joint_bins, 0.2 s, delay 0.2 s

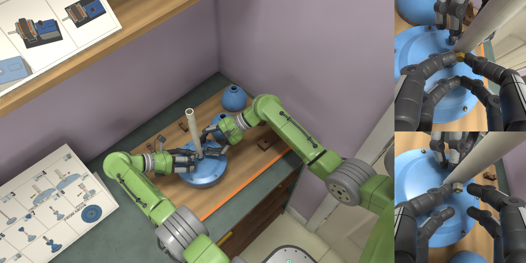R joints 2 -26 75 54 75 -91 13, 565 -31 967, 40 71 -58, 84 -4 54, 18, tips 18 -17 146, 18 16 146, -18 17 146, -18 -16 146. L joints 4 27 44 15 111 -140 71, 556 33 963, -30 -82 -49, -88 3 48, 6, tips 18 11 146, 18 -12 146, -18 -4 145, -18 5 144. Torso joints 728. Base. Camera 130 231 1786, 50 -28 -82, -63 -77 -12

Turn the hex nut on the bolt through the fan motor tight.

128 128 128 129 128 128 127 18 128 127 128 128 125 127 128 125 127 128 131 127 128 128 128 128 128 128 128 0 128 128 128 128 128 128 128 128 128 128 128 128 128 128 128 128
